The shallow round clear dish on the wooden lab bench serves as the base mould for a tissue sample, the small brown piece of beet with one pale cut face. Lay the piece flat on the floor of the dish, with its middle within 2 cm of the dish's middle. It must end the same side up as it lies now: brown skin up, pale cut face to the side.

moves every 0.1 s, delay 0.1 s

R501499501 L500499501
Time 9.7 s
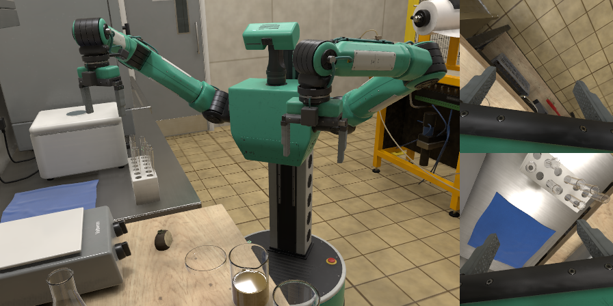C522 R411570506500600500589500454110e415538597 L544587443500600499589499455110e622547493

L494500501499499500500
L485502501498498501500
L473504501496496502500
L463505502494495502500
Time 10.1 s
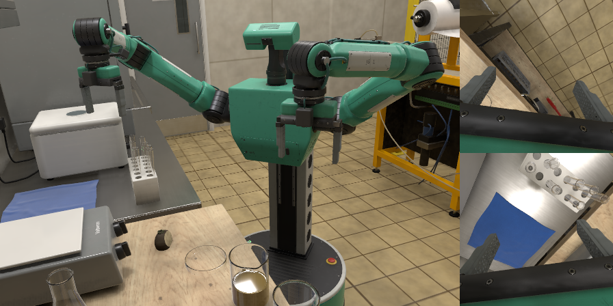C522 R411570506500600500589500454110e415538597 L538588443499600496591499458110e618546492

L455506503494495502500e464494498
L450507503494494502500e459494500
L449508503494494502500e456497500
L449509503494494502500e456501500
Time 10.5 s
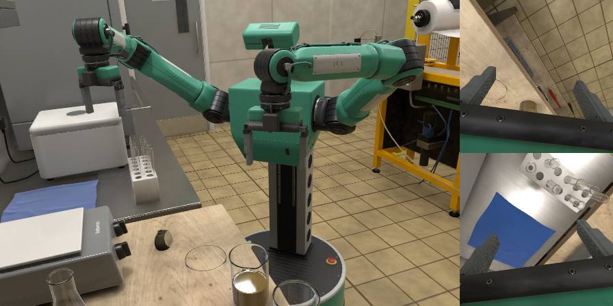C522 R411570506500600500589500454110e415538597 L520591443498599489593498464110e606544491

L449509503493494503500e455502501
L448510504493494503488e454503503
L449511504493495503500e453505505
L449512504494495503477e451507506
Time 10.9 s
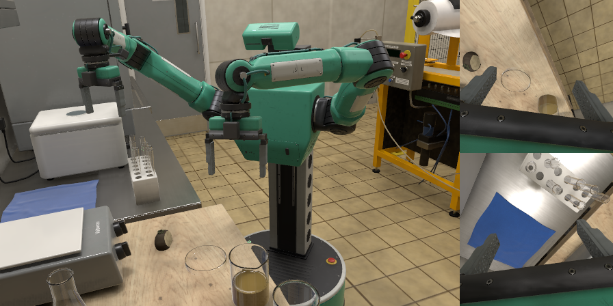C522 R411570506500600500589500454110e415538597 L498596443497598479596498473099e588544491

L451513503494494503500
L451514502494494503487
L451517501493494502500
L452520501493495502488e449520513
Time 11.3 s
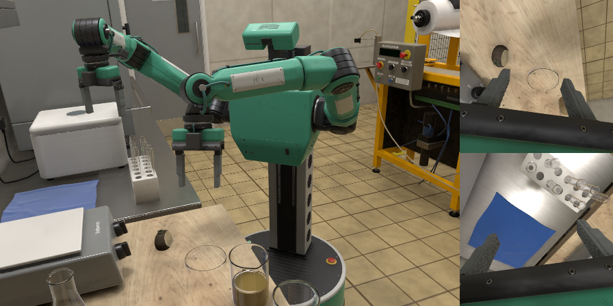C522 R411570506500600500589500454110e415538597 L473603443496595470598499482072e563549494

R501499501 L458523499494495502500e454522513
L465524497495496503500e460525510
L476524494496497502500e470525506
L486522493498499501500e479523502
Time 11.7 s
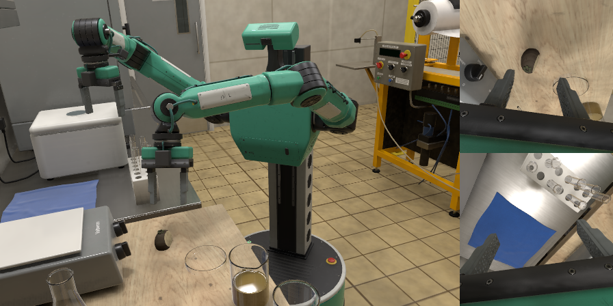C522 R411571506500600500589500454110e415538597 L459612441496593463599500488060e549556498

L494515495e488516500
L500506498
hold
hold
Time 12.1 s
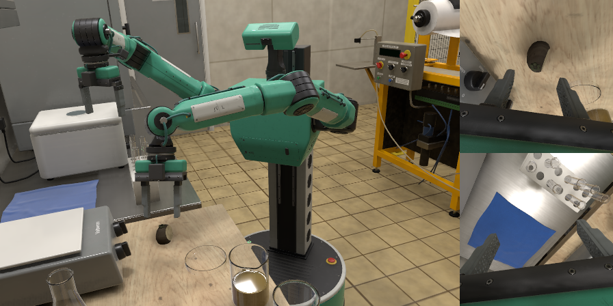C522 R411571506500600500589500454110e415538597 L456617439496593462599500488060e544561498

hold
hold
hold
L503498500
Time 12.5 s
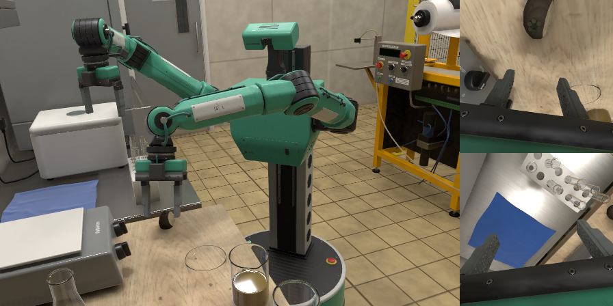C522 R411571506500600500589500454110e415538597 L456617439496593462599500488060e544561498

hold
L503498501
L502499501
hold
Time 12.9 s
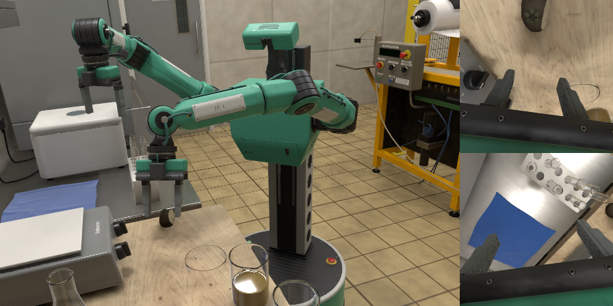C522 R411571506500600500589500454110e415538597 L457617439496593462599500488060e545561498

L502499502500500500503
L502498510501500500500
L501496519503501500500
L501494528505501499500
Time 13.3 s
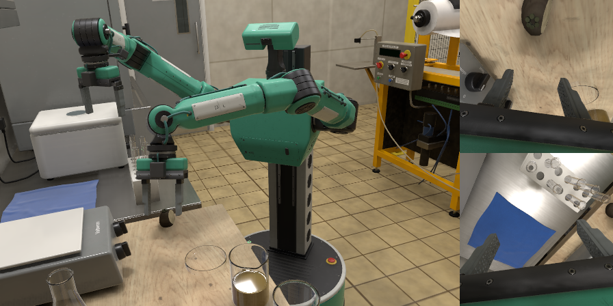C522 R411571506500600500589500454110e415538597 L456616442496593463599500488063e545560498

L501494533505501499500
L501496536505501499500e502491504
L501499535505501499500e501492505
L501501529505500499500
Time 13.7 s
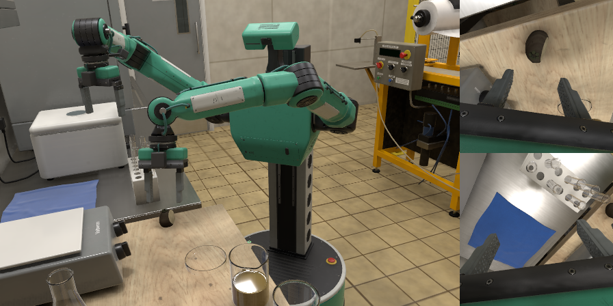C522 R411570506500600500589500454110e415538597 L456615455496595470599500486063e547556499

L501502522504500500500
L502501511
hold
hold
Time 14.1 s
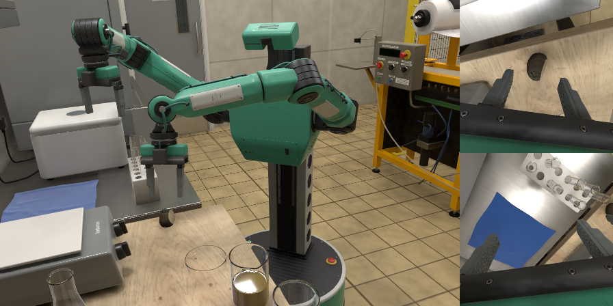C522 R411571506500600500589500454110e415538597 L455616463496596474599500486063e548554500

hold
L500506498501500500497
L500513496501499500500
L500520494
L500522494500499500500
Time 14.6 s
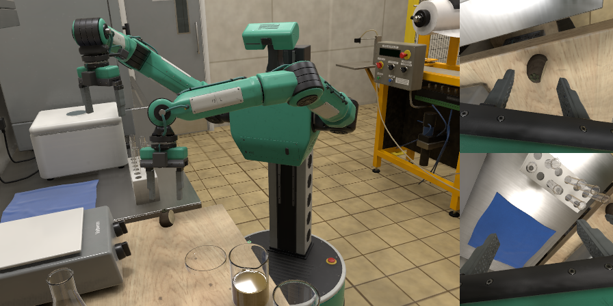C522 R411570506500600500589500454110e415538597 L455619462496597475599500487060e547556499

L500521495
L501516496e494509499
L501510497
L501506498
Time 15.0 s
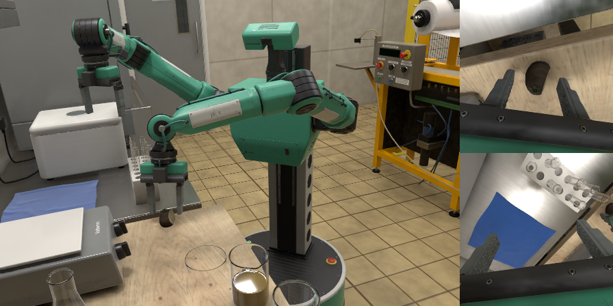C522 R411571506500600500589500454110e415538597 L455628459497597475599500488060e546561497

hold
hold
hold
L502499501
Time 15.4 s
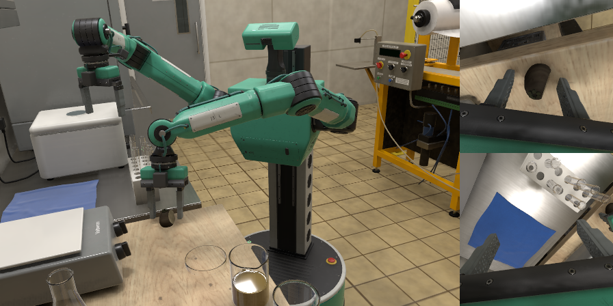C522 R411571506500600500589500454110e415538597 L454629458497597475599500488060e545561497

L502499501500500500460
L501499500500500500460
L501499500500500500460
L501500501500500500490
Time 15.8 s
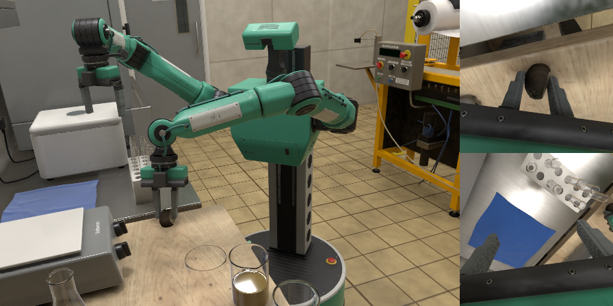C522 R411570506500600500589500454110e415538597 L454629458497597475599500488031e545561497

L502500501500500500490
L502500501500500500490
L502500501500500500490
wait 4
L502491500
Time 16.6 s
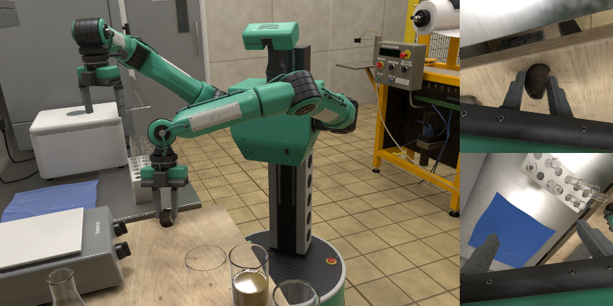C522 R411571506500600500589500454110e415538597 L455629459497597475599500488031e545561497

L505483498
L511475490
L517474480
L521477467e511499493
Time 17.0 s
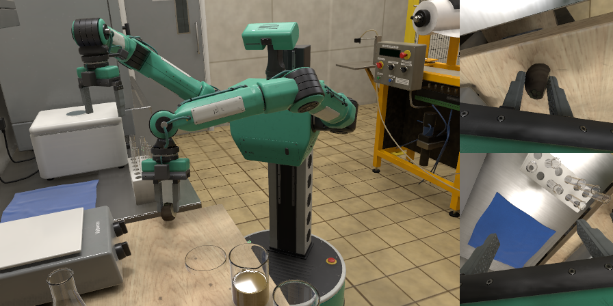C522 R411571506500600500589500454110e415538597 L457622456497597475599500488031e547559497

L524484459e510503492
L525490455e509509490
L525494454e508513489
L525497454e504515490
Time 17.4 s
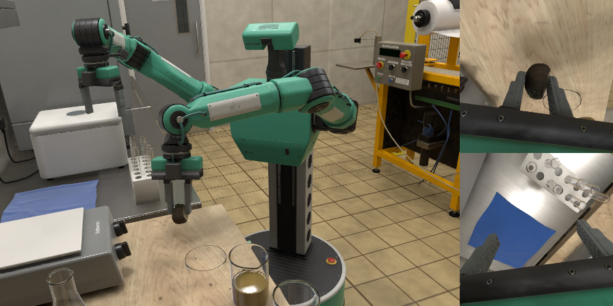C522 R411571506500600500589500454110e415538597 L467616439497597475599500488031e553559493

L525501455e502518491
L523505459e499520492
L519508465e497521494
L514509474e495519496
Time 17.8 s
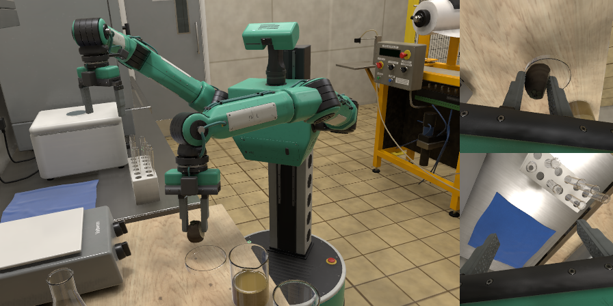C522 R411571506500600500589500454110e415538597 L478618421498597475599499488031e556565489

L510510483e495515498
L506506493
hold
L501498501500500501500
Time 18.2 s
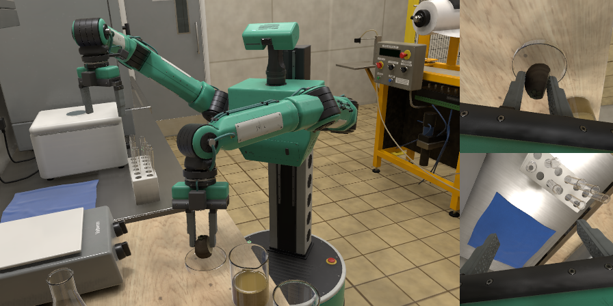C522 R411571506500600500589500454110e415538597 L481621415498597475599499488031e555569488

hold
L502500501
L503506502
L503512502
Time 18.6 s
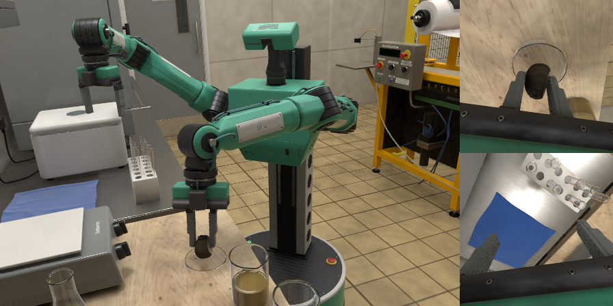C522 R411571506500600500589500454110e415538597 L481622415497597475599500488031e556570487

L503514502
L502512501
L502509501
L502505501
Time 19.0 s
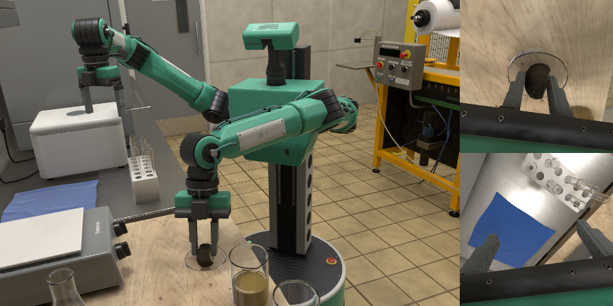C522 R411571506500600500589500454110e415538597 L481628415497597475599500488031e558571486

L502502501
hold
hold
L501501501500500500514
hold
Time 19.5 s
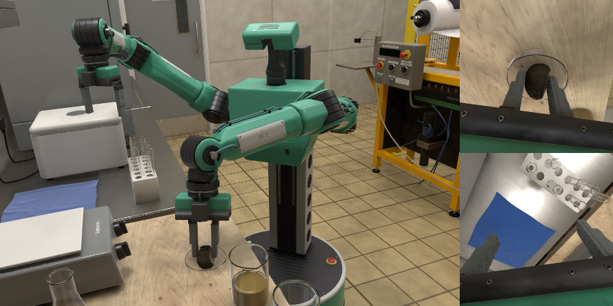C522 R411571506500600500589500454110e415538597 L482628415497597475599500488031e558572486

hold
hold
L502495502
L502488504
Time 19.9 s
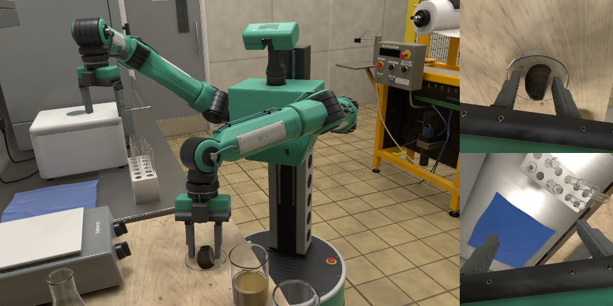C522 R411571506500600500589500454110e415538597 L481628415497597475599500488045e558571486

L503478506
L503467509
L503457512e498481509
L503452513e496479511
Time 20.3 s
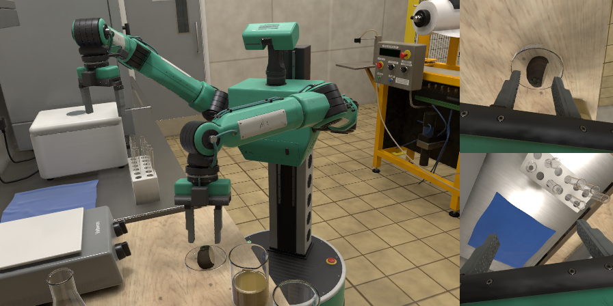C522 R411571506500600500589500454110e415538597 L482618418497597475599500488045e559568487

L503453513500500500540e496481511
L504461511500500500540
L503470508500500500540
L502480506500500500539
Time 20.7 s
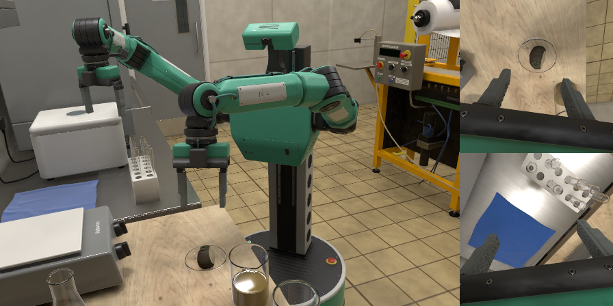C522 R411570506500600500589500454110e415538597 L482601422497597475599500488081e560558491

L502489504
hold
hold
hold
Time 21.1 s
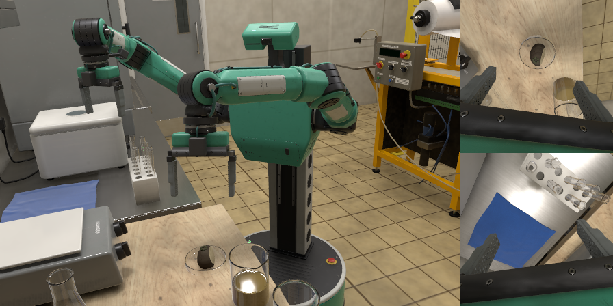C522 R411571506500600500589500454110e415538597 L482597423497597475599500488110e559556492

hold
hold
hold
hold
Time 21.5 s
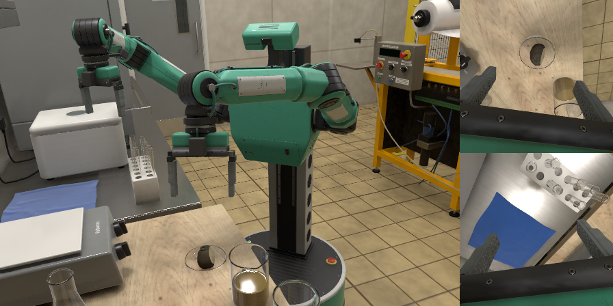C522 R411571506500600500589500454110e415538597 L482597423497597475599500488110e559556492

hold
hold
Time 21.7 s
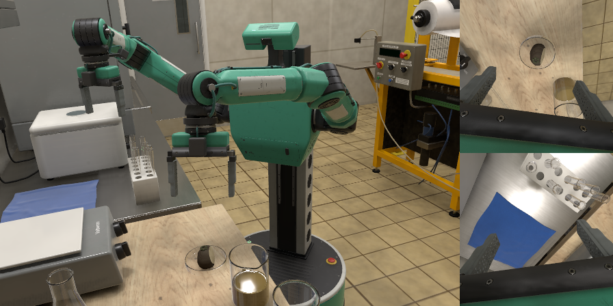C522 R411571506500600500589500454110e415538597 L482597423497597475599500488110e559556492

hold
hold
hold
hold
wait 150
done
